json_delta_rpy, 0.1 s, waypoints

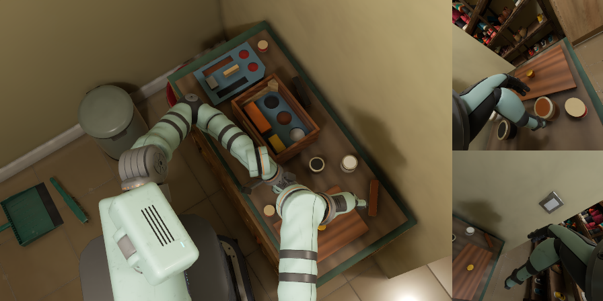R 476 -2 470, 0 0 -100, 100 0 0, 81, tips 13 -10 103, 18 89 104, 3 90 105. L 411 136 93, 0 1 -100, -75 67 0, 61, tips 13 -2 104, 18 -76 105, 3 -76 105. Base. Camera 273 -203 1615, 0 33 -95, 97 -24 -8

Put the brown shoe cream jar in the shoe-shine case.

{"right": {"position": {"x": -0.3, "y": 0.6, "z": -0.2}, "rotation": {"roll": 0.0, "pitch": 0.1, "yaw": 0.1}}, "left": {"position": {"x": -0.6, "y": -2.1, "z": -2.2}, "rotation": {"roll": -0.3, "pitch": -0.2, "yaw": -0.2}, "thumb": {"thumb_x": 0.0, "thumb_y": 0.1, "thumb_z": 0.0}, "index": {"index_x": -0.1, "index_y": -0.3, "index_z": -0.1}, "middle": {"middle_x": 0.0, "middle_y": -0.2, "middle_z": 0.0}}, "base": {"forward": -0.2, "left": -0.2, "turn_left": 0.0}}
